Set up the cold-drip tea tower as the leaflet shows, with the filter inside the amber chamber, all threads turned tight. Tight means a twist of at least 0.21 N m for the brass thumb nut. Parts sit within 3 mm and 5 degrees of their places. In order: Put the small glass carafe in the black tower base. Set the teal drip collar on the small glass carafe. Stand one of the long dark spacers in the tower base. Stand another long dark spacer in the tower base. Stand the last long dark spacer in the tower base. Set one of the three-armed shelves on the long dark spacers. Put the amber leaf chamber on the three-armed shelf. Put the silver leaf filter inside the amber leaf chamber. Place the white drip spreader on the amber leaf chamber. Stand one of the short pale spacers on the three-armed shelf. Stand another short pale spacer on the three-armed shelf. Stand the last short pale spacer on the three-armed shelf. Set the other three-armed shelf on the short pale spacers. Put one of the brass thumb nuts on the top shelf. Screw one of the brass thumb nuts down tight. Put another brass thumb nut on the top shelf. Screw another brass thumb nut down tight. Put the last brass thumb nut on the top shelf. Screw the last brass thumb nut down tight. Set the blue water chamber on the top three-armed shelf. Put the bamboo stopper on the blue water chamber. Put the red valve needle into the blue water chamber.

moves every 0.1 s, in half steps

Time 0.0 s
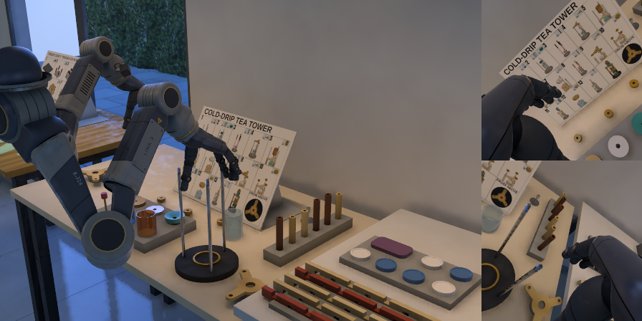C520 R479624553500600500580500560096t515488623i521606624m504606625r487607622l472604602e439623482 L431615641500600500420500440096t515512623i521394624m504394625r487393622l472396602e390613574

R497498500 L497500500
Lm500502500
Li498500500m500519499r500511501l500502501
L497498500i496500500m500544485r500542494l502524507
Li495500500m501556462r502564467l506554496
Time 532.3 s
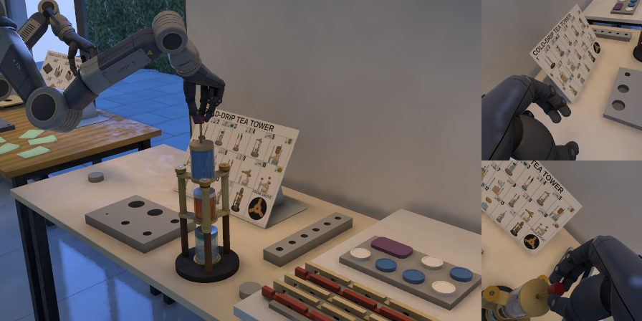C520 R475596577497600499557502582009t515534624i524559625m506558625r490543556l478542551e399581551 L372594715501591458400500497032t515476624i524430625m506430625r490460566l479461560e303600701

R496552502498500499500
R494544501
R496532499
R497524500
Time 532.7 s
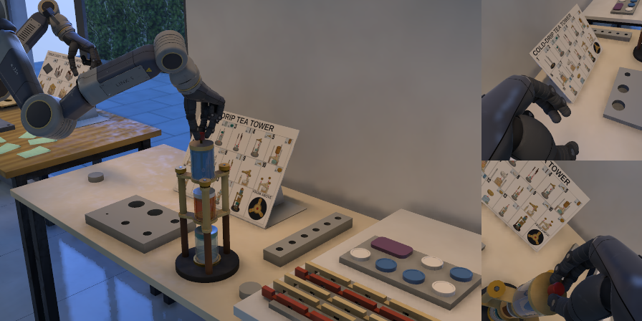C520 R475605577498600498557503582009t515534624i524559625m506558625r490543556l478542551e395585552 L372594715501591458400500497032t515476624i524430625m506430625r490460566l479461560e303600701

R497518500
hold
hold
hold
Rt501510497i499494497m500496498
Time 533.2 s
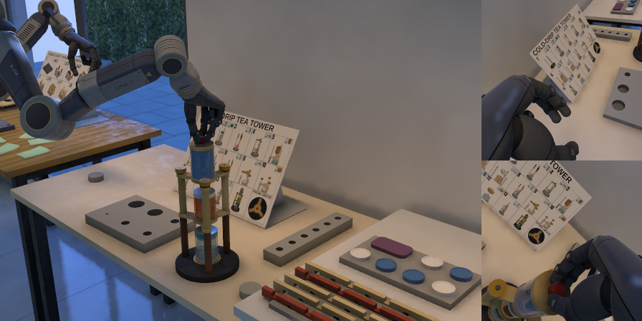C520 R475606577498600498557503582009t516534624i524559625m506558625r490543556l478542551e395586552 L372594715501591458400500497032t515476624i524430625m506430625r490460566l479461560e303600701

Rt500503499i499498499m500499499
Rt500499500i500501500m500501500
Rt500498500i500502500m500502500
Rt500497500i500503500m500503500
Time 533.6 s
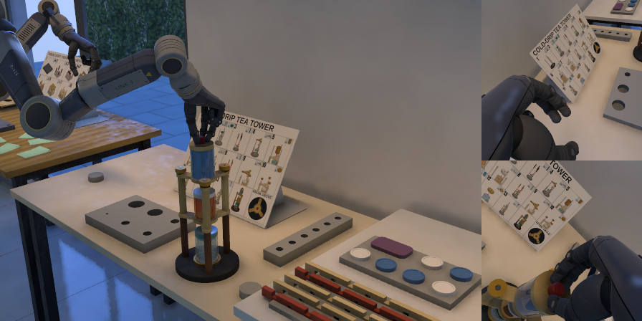C520 R475606577498600498557503582012t515532624i524560625m506559625r490543556l478542551e395586552 L372594715501591458400500497032t515476624i524430625m506430625r490460566l479461560e303600701

Rt500496500i500504500m500504500
Rt500488500i500512500m500513500r500500503l500498504
Rt500481500i500519500m500520500r500499504l500499503
Rt500482500i500519500m500520500r500498507l501498506
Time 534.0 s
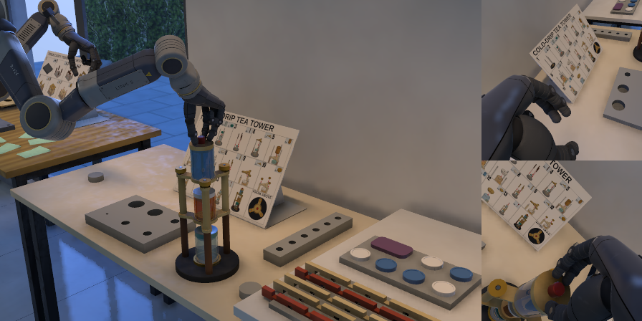C520 R475606577498600498557503582035t515521624i524572625m506571625r490542558l478540554e395586552 L372594715501591458400500497032t515476624i524430625m506430625r490460566l479461560e303600701

Rt500488500r499499504
Rr499501503l500500503
Rr500500502l500500502
Rr500500502l500500502
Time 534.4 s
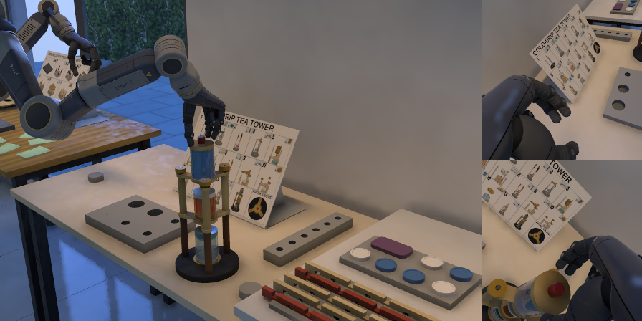C520 R475606577498600498557503582059t515509624i524584625m506584625r490542564l478540558e395586552 L372594715501591458400500497032t515476624i524430625m506430625r490460566l479461560e303600701

hold
Rr500499501
Rr500499501
R497496500
R501482498r500500501
R508466496r500500501
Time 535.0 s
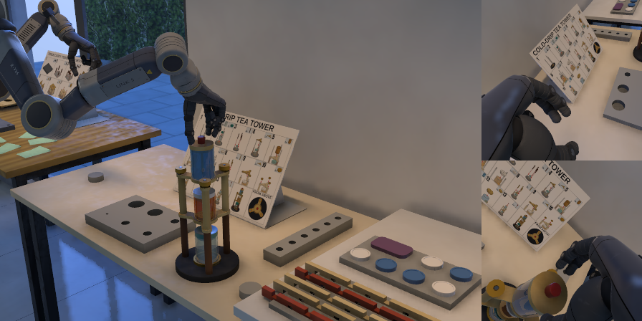C520 R476604577498600498557503582060t515509624i524584625m506584625r490540566l478539559e395585552 L372594715501591458400500497032t515476624i524430625m506430625r490460566l479461560e303600701

R523454492
R538448488
R556444483
R567444479
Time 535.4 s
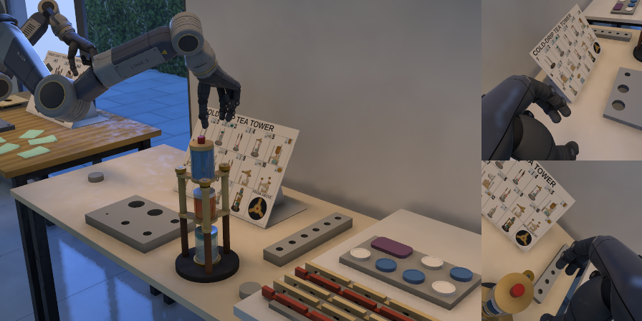C520 R486593574497600498557503582060t515509624i524584625m506584625r490540566l478539559e404575551 L372594715501591458400500497032t515476624i524430625m506430625r490460566l479461560e303600701

R564450479
R550460484
R526476491
hold
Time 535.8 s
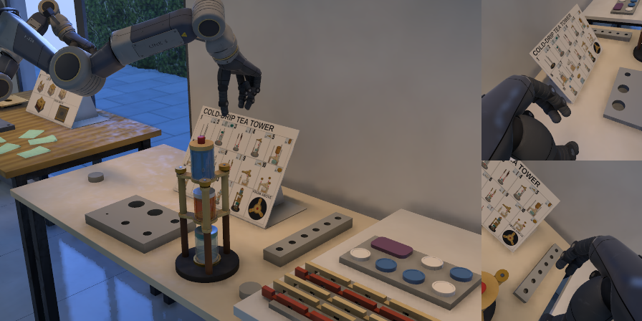C520 R496587571497600499557503582060t515509624i524584625m506584625r490540566l478539559e413561553 L372594715501591458400500497032t515476624i524430625m506430625r490460566l479461560e303600701

hold
hold
hold
hold
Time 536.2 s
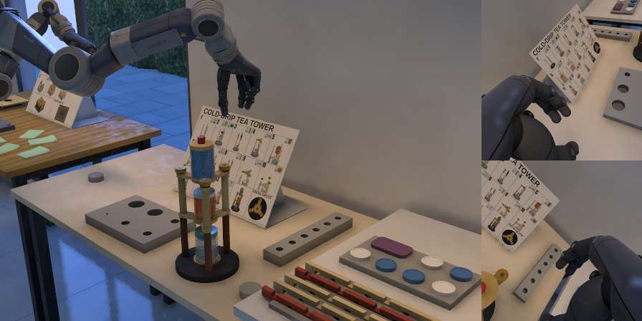C520 R496587571498600498557503582060t515509624i524584625m506584625r490540566l478539559e413561552 L372594715501591458400500497032t515476624i524430625m506430625r490460566l479461560e303600701

R497498500
hold
hold
hold
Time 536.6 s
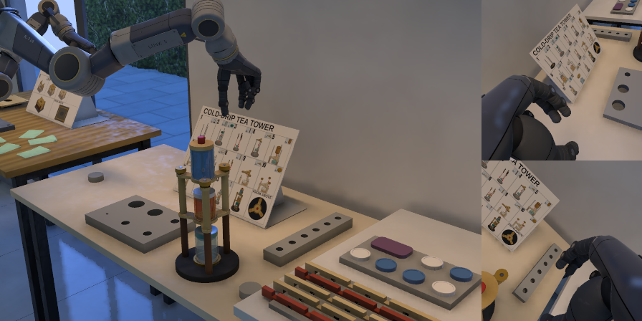C520 R496587571498600498557503582060t515509624i524584625m506584625r490540566l478539559e413561552 L372594715501591458400500497032t515476624i524430625m506430625r490460566l479461560e303600701

hold
hold
hold
hold
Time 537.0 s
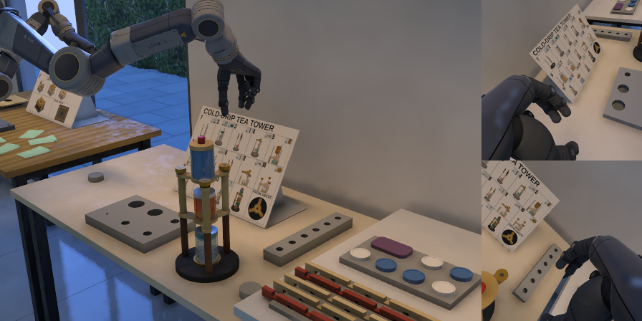C520 R496587571498600498557503582060t515509624i524584625m506584625r490540566l478539559e413561552 L372594715501591458400500497032t515476624i524430625m506430625r490460566l479461560e303600701

done
